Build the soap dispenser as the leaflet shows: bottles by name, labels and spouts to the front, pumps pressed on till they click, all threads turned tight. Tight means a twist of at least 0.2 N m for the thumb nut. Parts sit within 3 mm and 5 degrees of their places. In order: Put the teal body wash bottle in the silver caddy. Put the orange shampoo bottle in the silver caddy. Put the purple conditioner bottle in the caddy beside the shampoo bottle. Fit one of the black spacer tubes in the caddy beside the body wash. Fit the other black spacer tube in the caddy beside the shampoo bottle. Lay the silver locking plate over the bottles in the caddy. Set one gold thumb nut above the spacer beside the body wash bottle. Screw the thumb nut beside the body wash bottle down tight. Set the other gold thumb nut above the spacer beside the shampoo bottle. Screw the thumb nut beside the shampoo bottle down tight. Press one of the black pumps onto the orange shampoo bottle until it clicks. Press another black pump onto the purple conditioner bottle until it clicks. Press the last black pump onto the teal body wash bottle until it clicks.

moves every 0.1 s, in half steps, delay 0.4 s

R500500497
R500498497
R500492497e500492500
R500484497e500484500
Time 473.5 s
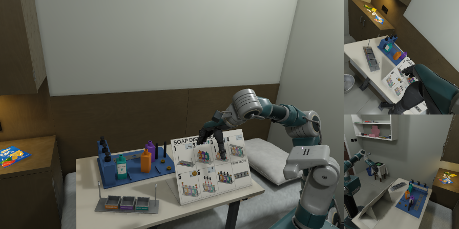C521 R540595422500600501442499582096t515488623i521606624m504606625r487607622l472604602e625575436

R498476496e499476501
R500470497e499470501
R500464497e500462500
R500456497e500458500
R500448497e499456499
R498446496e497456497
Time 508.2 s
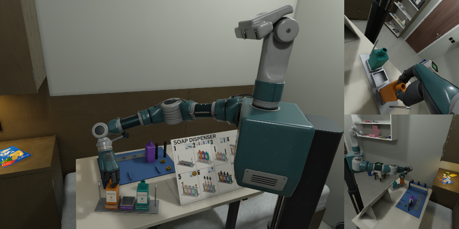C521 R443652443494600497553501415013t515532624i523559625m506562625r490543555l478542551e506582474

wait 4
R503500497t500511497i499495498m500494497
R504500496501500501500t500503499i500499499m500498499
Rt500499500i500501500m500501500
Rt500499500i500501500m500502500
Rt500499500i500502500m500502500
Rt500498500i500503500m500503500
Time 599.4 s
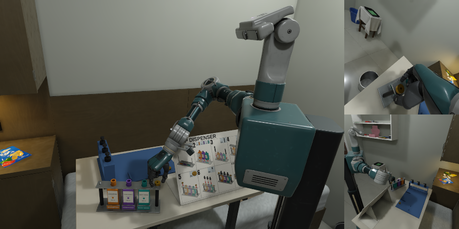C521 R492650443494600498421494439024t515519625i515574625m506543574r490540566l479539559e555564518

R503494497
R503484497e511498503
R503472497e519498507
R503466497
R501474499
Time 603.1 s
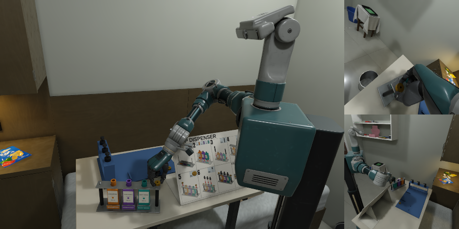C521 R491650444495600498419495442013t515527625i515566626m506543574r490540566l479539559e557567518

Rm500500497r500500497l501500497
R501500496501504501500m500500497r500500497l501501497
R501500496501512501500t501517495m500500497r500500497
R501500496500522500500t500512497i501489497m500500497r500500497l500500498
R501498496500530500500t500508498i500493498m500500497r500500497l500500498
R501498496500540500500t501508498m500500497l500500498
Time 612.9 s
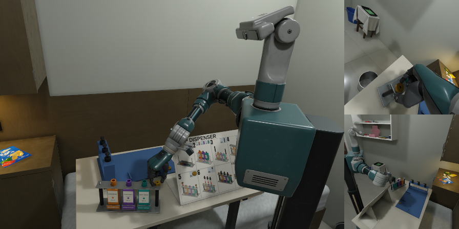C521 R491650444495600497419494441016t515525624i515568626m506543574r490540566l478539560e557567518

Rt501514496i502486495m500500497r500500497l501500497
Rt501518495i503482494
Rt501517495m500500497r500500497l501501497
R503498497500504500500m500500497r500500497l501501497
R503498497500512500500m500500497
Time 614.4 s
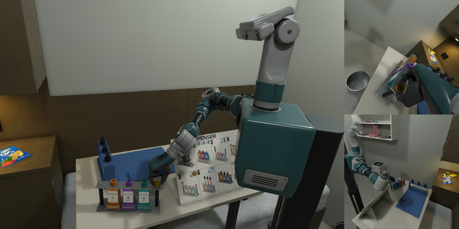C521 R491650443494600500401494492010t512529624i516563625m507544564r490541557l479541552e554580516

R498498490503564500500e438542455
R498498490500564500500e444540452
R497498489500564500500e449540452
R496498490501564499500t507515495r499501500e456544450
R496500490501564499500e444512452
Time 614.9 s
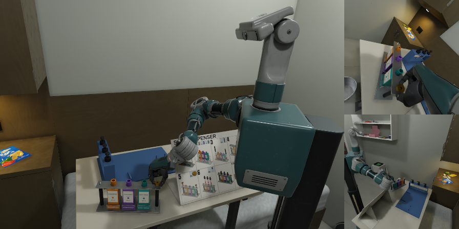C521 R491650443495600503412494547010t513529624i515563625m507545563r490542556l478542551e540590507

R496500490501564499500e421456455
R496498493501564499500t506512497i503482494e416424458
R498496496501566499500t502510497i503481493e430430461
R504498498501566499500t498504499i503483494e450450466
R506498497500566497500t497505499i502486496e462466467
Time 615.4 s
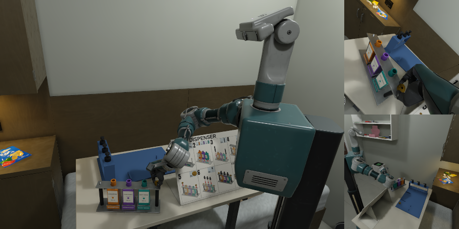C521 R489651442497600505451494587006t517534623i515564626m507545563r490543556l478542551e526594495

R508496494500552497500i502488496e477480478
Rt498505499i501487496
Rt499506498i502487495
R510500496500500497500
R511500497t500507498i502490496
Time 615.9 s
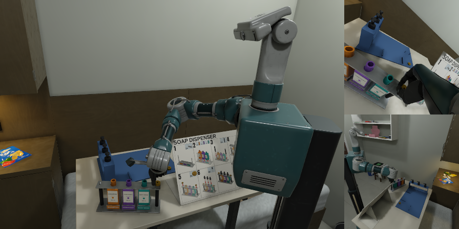C521 R488650443499600506504494600000t518543621i517555624m507545563r490543556l478542551e513583487

R510494496
R508486497e497484503
R508476497t498495502i498506502m499499511r500497510l501497509e496474504
R508466497500500497500t499500500i498501500m499499509r500497508l501498507e494466503
R507470498t500503499i499498499m500500505r500499505l501499504e496472502
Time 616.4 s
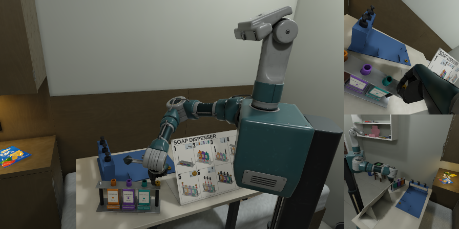C521 R488650442499600506507494600000t517543622i519549623m507545563r490543556l478542551e513582486

Rt500505499i500495498m500500498r500501498l500501498e497484500
Rt499496502i499505502m500500503r500500502l500500502
Rt500502500i500499500m500500503r500500502l500500502
Rt500497501i499504501r500500503
R503498497t500499501i500502501m500500501l500500501
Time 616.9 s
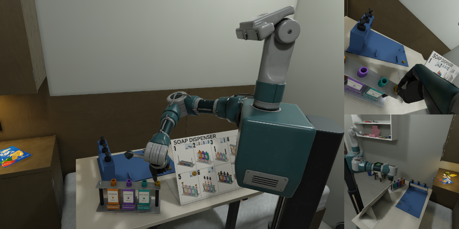C521 R489644442500600506507494600000t515541623i517552624m506544571r490541563l479540557e512576487

Rt500498501
hold
Re499490501
hold
R500498497500498500500
hold
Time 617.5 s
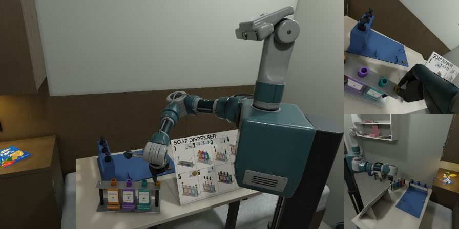C521 R489644442500600506507494600000t515538624i516557626m506543574r490541566l478539559e512576487

hold
R503496497500482500500t500499500e497470503
R503492497500462500500t500494500i499505500
R503490497500452500500t500488500i499511500
R504496498500450500500t500484500i499516500
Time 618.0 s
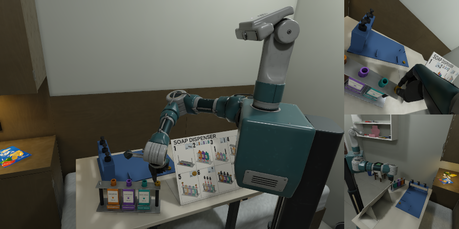C521 R489644442500600505506495600000t515538624i516557626m506543574r490541566l478539559e512575487

R501498499500450500500t500486500i499514500
R501500499500452500500e513474518
R500500497500452500500
R501498496500454500500
R503498497500470500500
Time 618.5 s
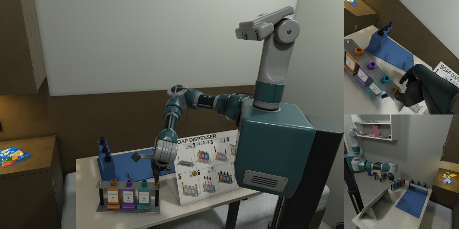C521 R489643442499600505468494595020t515522625i515571626m506543574r490541566l478539559e513568489

hold
hold
hold
R510500501
R518504504499502501500
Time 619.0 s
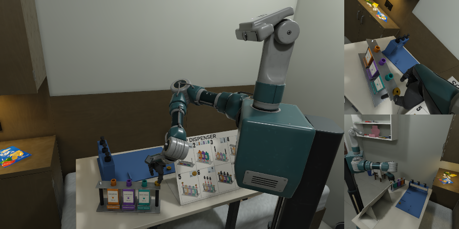C521 R489643442497600505441495580026t515519624i515575626m506543574r490541566l478539559e516563493

R516514504e504504507
R508524500
R503528497
R503526497
R501520499
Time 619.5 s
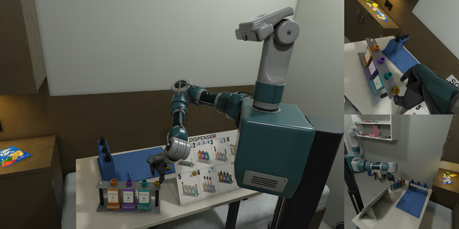C521 R491644443497600504442495581026t515519625i515575626m506543574r490541566l478539559e517564494

R501514499
hold
hold
R501500496
hold
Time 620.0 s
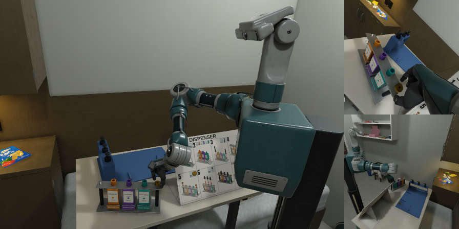C521 R491650443497600504442495581026t515519625i515575626m506543574r490541566l478539559e516568493

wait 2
R501496499501472501500t500501500i500499500
R504492498503442500500e533478535
R508490500501420499500
R508490500499408499500
R506494500497400500500
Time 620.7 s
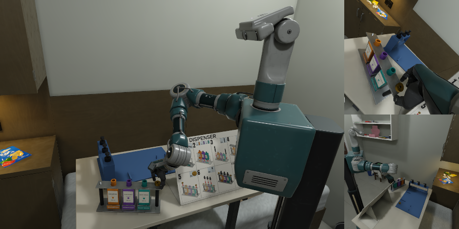C521 R491650443496600504437494577025t515519624i515575626m506543574r490541566l478539559e517567494

R506498503499396501500
R506502503500398500500
R504506504500402500500
R501508501499410499500e604534547
R500508503497424500500e616584550
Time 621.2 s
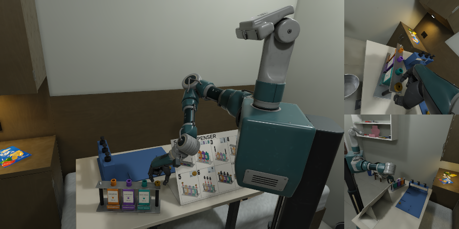C521 R493649444495600501400495508024t515520625i515574626m506543574r490541566l478539559e535557509

R500504503496452502500
R497498503496476504500
Ri500499499
Re514516505
R503500497500500500500
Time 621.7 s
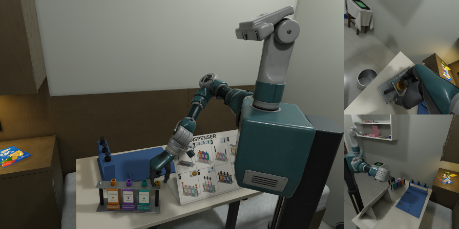C521 R493651445495600498417495444025t515520625i515575626m506543574r490541566l478539559e555562518

hold
hold
R500490497
R500480497e511496505
R501470496e521498507
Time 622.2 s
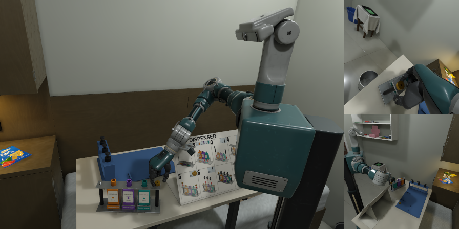C521 R493650445494600497419494442024t515520625i515574625m506543574r490541566l478539559e558564518

R504468496e521500507
R503478497
hold
hold
hold
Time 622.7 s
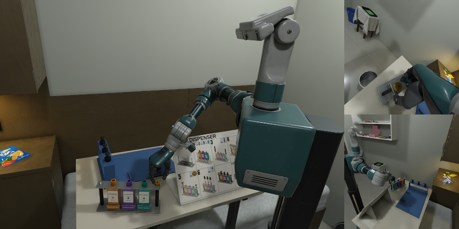C521 R493645445494600497419494442024t515520625i515574625m506543574r490541566l478539559e561564519

R498494493t500499500i500501500
R496488490
hold
R500496494500498500500
hold
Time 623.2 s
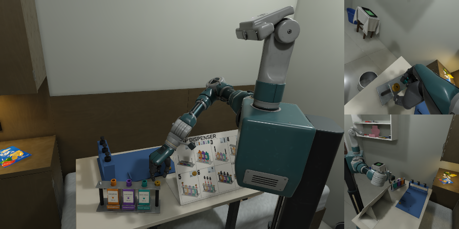C521 R493644445494600497419494442024t515519625i515574625m506543574r490541566l478539559e561564519

hold
hold
R498502496
R496508496
R496516496
R498524496
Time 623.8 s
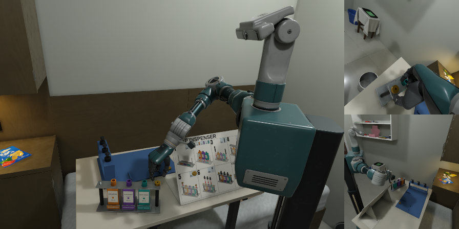C521 R492643444494600497420494441025t515519624i515575625m506543574r490541566l478539559e560563519

R501528496
R503526497
R501520499
R500514497
hold
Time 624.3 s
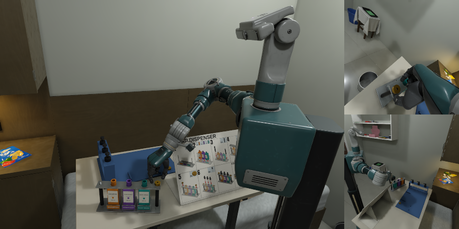C521 R491647443495600497420494441025t515519624i515575625m506543574r490541566l478539559e558566518

hold
R503500497
hold
hold
hold
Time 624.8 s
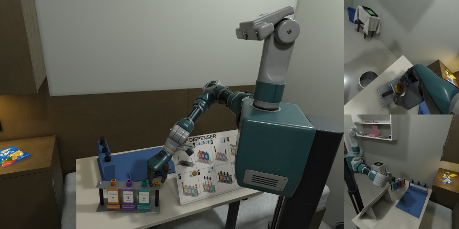C521 R491650444494600497420494441025t515519624i515575625m506543574r490541566l478539559e557568518

R501498499t501506500i500496500
hold
R504498498t500505500i500496500
R503498497t500504500i500496500
Rt500504500i500496500
Rt500504500i500496500
Rt500505500i500496500
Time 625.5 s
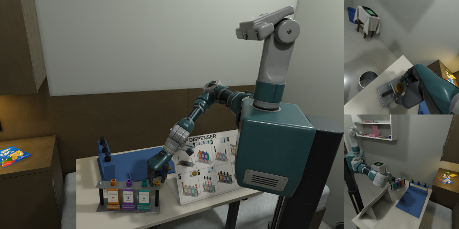C521 R491650444494600497419494441019t515524625i515572625m506543574r490541566l478539559e558568518

Rt500505500i500496500
Rt499500500i500496500
Rt500502499i500499500
Rt501509497i501493498m500500499r500500499l501500499
R503500497501508499500t502516495i502487496m500500497r500500497l501500497
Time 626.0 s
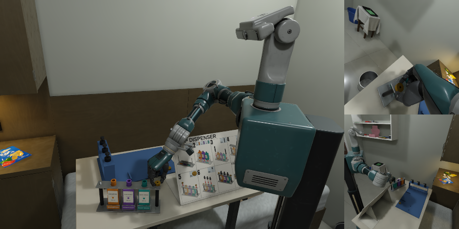C521 R491650444494600497419494441011t515529625i515566625m506543574r490541566l478539559e558568518

R503500497501516499500t502519495i502484495
R503500494500528500500t502517495m500500497r500500497
R501500493500536500500m500500497r500500497l501501498
R501500493500550500500m500500497l501501498
R500500494500560500500m500500497r500500497l500500498e484538490
R500500492501566501500m500500497l500500498
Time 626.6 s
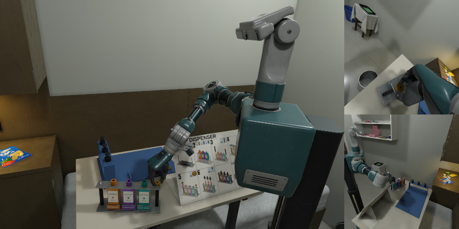C521 R491650444495600498415495447008t515531624i516565625m506543571r490541563l479539557e559571518

R500498492501568501500m500500497r500501497l500500498
R498498490501568501500
R498500490500566500500t504517495m500500497r500501498l500501498e441542466
R497500492501566499500e437540462
R497498492501568499500e437542456
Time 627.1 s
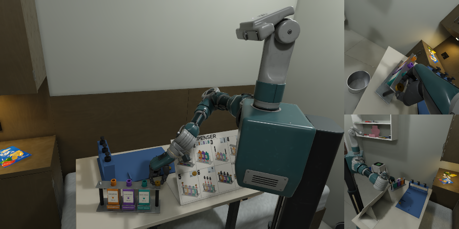C521 R491650443494600500400494492008t514531624i515564625m506544567r490541559l479540554e554581515

R496498490503568500500t506517495m500501499r500501499l500501499e440544453
R496498490501566501500e448544450
R496498490501566501500e455544449
R496498490500566500500e448520453
R494498492501566499500e424466455
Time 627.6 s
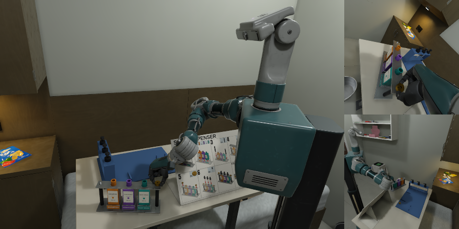C521 R491650443496600503413495549008t512531624i515564625m507544563r490542557l478541551e539592506

R493498493501568499500e413428458
R493496493501568499500e423424459
R494496494500564500500t508515495r500501500e445446464
R494496494500542500500e471472478
hold
